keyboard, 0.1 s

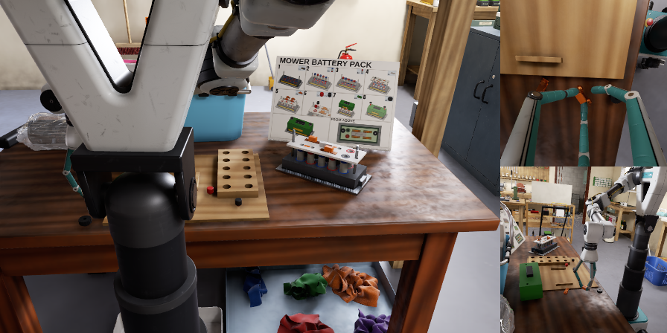R -401 560 881, -1 100 0, -41 0 -91, 28, tips 0 -18 199, 21 12 200, -15 10 200. Base. Camera 596, 0 47 88, 100 0 0

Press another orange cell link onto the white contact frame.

> d9 s2 e6 x15
